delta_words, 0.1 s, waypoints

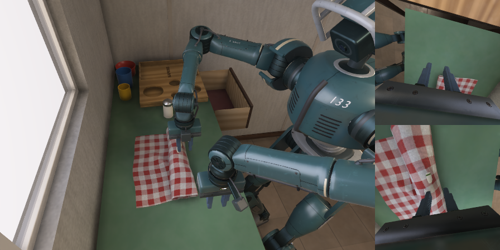R -3 677 598, 1 100 -1, 99 -1 14, 30. L 87 610 338, -1 100 0, -99 -1 -15, 30. Base. Camera 1544, 1 69 73, 100 -1 0

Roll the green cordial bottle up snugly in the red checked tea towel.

R left 41 down 9 near 1 tipaway 0 open 1 L left 1 tipleft 1 B500500500
